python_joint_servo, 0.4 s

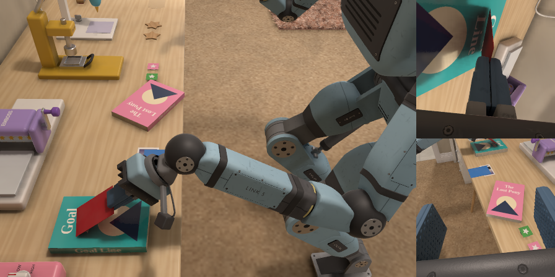R joints 17 32 -3 124 -87 67 -45, 505 -219 1056, 31 93 -20, 94 -28 19, 94. L joints 19 19 -4 97 5 -61 108, 708 411 844, 81 15 -57, 56 10 82, 0. Torso joints 251. Camera 563 852 1434, -5 -72 -69, -100 4 4
right.servo_j([0.296, 0.558, -0.056, 2.169, -1.524, 1.178, -0.787])
right.gripper.move(0.094)
left.servo_j([0.329, 0.332, -0.071, 1.692, 0.086, -1.069, 1.883])
left.gripper.move(0.000)
torso.move(0.251)

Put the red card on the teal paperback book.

left.servo_j([0.328, 0.327, -0.070, 1.689, 0.076, -1.066, 1.888])
left.gripper.move(0.022)
